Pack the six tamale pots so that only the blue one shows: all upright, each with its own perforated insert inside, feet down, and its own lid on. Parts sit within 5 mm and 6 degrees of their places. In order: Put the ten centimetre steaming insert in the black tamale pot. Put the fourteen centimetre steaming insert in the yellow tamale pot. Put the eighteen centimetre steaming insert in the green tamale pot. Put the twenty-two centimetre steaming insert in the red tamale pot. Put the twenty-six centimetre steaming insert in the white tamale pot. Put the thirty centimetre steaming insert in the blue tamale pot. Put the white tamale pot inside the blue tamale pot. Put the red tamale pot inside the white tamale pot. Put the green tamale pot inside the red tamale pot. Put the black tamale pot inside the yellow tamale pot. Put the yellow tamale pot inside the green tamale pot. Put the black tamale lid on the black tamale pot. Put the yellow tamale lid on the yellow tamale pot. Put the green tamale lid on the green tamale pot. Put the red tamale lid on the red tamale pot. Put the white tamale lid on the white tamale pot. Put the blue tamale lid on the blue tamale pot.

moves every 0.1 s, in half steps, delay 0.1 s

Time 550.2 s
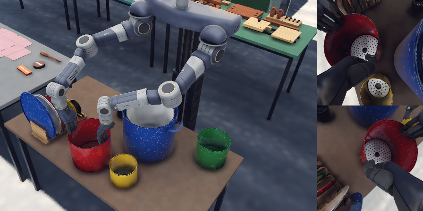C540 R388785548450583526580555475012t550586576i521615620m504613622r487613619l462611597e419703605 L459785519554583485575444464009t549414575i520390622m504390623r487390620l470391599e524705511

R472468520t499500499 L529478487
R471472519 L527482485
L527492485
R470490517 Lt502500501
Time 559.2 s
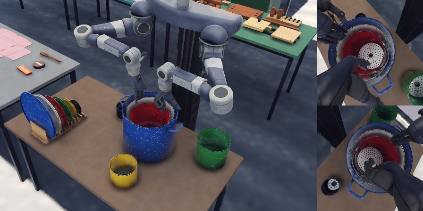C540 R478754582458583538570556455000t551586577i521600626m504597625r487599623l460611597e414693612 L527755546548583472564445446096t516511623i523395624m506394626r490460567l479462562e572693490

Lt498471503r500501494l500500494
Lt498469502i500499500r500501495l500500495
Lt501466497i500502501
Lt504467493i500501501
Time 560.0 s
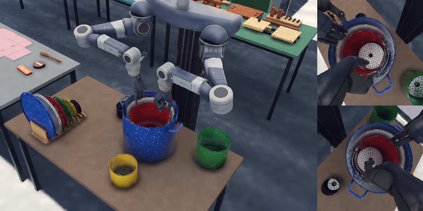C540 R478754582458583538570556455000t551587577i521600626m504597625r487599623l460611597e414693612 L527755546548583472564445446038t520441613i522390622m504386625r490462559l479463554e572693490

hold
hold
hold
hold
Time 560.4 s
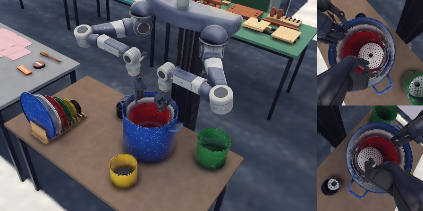C540 R478754582458583538570556455000t551587577i521600626m504597625r487599623l460611597e414693612 L527755546548583472564445446022t524425600i522390623m504386625r490462559l479463554e572693490

L500500503
hold
L500500503
hold
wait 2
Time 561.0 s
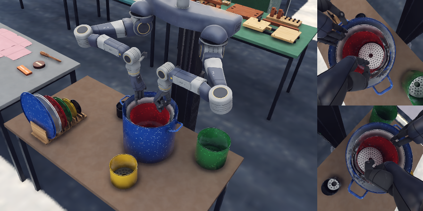C540 R478754582458583538570556455000t551587577i521600626m504597625r487599623l460611597e414693612 L527755546548583472564445446022t524425600i522390623m504386625r490462559l479463554e572693490

R490484504497504500500 L498508504499500501500
R474468505496508498500 L493520507
R457454507493514498500 L488530511497500503500
R442442508492520497500 L487538512
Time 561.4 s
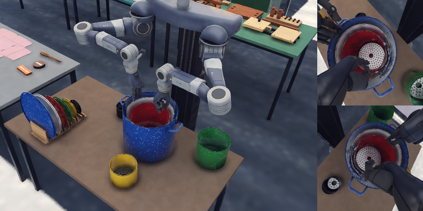C540 R474750582461584538568554451000t551587577i521600626m504597625r487599623l460611597e413692617 L526758547547583471564445447022t524425600i522390623m504386625r490462559l479463554e571694490

R430434510489526497500 L484546515497498503500
R420430511486530497500e513472622 L481554515497498506500
R418428511486530497500e522474617 L480562516497500506500
R416430510487530495500e528482597 L481566515496500504500
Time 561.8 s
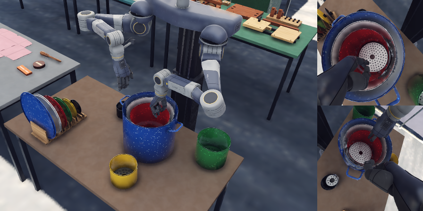C540 R458736584471589536558547433000t551586577i521600626m504597625r487599623l460611597e413686641 L521769549545584470566446448022t524425600i522390623m504386625r490462559l479463554e566700492

R415430511487530495500e531486583 L484568515496500504500
R413430510486530497500 L483568514497500506500
R413432510486532497500 L484568512
R415434511486532497500 L487568512498500504500
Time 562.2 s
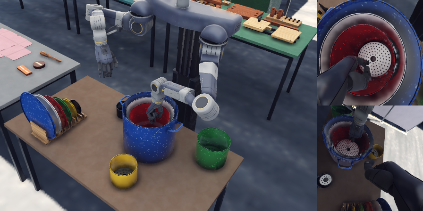C540 R440721586482593532542536417000t551586577i521600626m504597625r487599623l460611597e420683661 L517784552543584468567446450022t524425600i522390623m504386625r490462559l479463554e560709496

R415434511486532497500 L488568511497500506500
R413434513486532497500e513482523 L490568510e485530519
R412436511486532497500e509478516 L491566508e485526519
R412440511486532497500e505484509 L493562507500500503500
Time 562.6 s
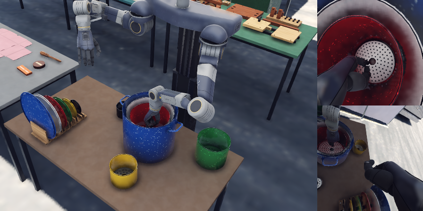C540 R421706588492597524522525406000t551586577i521600626m504597625r487599623l460611597e424681669 L514799555542584466568446451022t524425600i522390623m504386625r490462559l479463554e557717500

R420448511489530497500e501484501 L496552504
R430460510489526497500e501486501 L499542501500500503500
R449478507490520498500e500498500 L503534500
R466494505494514500500e499506499 L503526500499500501500
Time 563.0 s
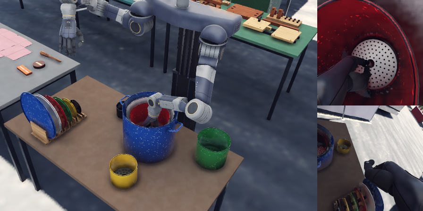C540 R403696590500599516502516401000t551586577i521600626m504597625r487599623l460611597e425678671 L513811555541585466569447451022t524425600i522390623m504386625r490462559l479463554e555722504

R484502504e499506499 L501512501
hold
L503500500
L503500500
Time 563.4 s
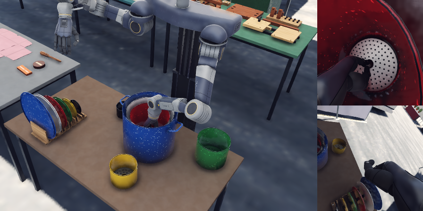C540 R400697591501599514497514401000t551586577i521600626m504597625r487599623l460611597e425679671 L512813555541585466569447451022t524425600i522390623m504386625r490462559l479463554e555723505

hold
hold
L504510502
L507520502
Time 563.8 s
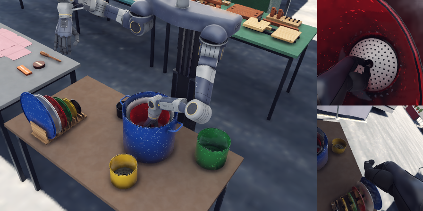C540 R400697591501599514497514401000t551586577i521600626m504597625r487599623l460611597e425679671 L513813555541585466569447451022t524425600i522390623m504386625r490462559l479463554e555723505

L506524500
L504522499
L504514502
L503504500
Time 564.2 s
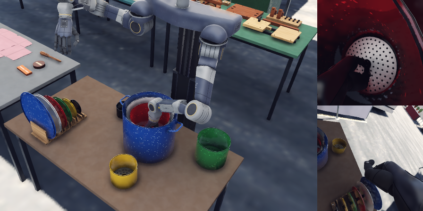C540 R400697591501599514497514401000t551586577i521600626m504597625r487599623l460611597e425679671 L513818555541585466569447451022t524425600i522390623m504386625r490462559l479463554e555725506

R503498500
hold
L501498501
L498498504
L496500507
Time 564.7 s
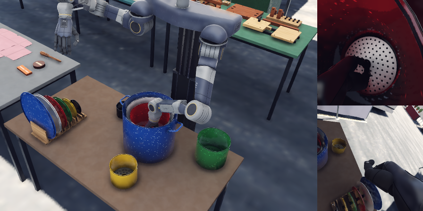C540 R400697590501599514497514401000t551586577i521600626m504597625r487599623l460611597e425679671 L513818555541585466569447451022t524425600i522390623m504386625r490462559l479463554e555726507

L494500508
L496500507
L498500504m499500499
hold
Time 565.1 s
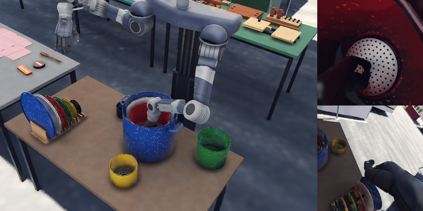C540 R400697591501599514498514401000t551586577i521600626m504597625r487599623l460611597e425679671 L512819557541585466569447451021t524425600i522390623m504387625r490462559l479463554e554727508

Lm499499498
Lm499498498
Lm500497499
Lm500496500
Lm501500502
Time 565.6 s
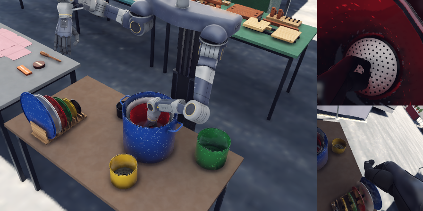C540 R400697590501599514498514401000t551586577i521600626m504597625r487599623l460611597e425679671 L512819557541585466569447451022t524425600i522390623m503386623r490462559l479463554e554727508

Lm502502503
Lm502503503
L504498499m500501500
L509496495
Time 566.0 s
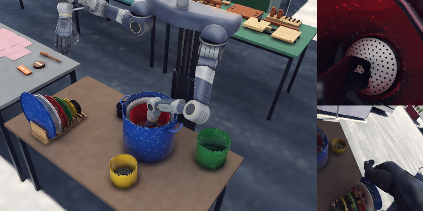C540 R400697590501599514498514401000t551586577i521600626m504597625r487599623l460611597e425679671 L512819557541585466569447451021t524425600i522390623m505388626r490462559l479463554e554727508

L510484493
L507462496
L504438499
L501418501e498464474
